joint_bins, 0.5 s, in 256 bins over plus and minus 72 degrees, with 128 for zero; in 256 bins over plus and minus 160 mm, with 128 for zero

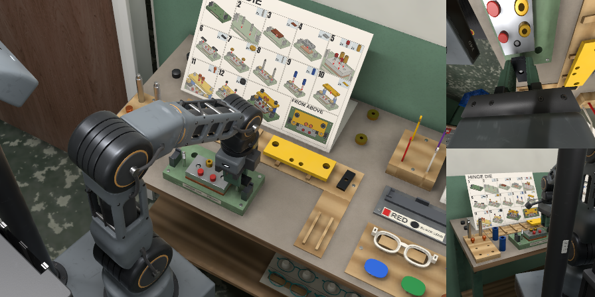R joints 1 -7 132 0 55 77, 354 -3 86, 0 0 -100, 98 22 0, 21. Torso joints 360. Base. Camera -248 -487 1152, 47 41 -78, 67 -74 1

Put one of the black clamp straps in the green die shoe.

128 130 130 128 124 128 0 128 128 128 128
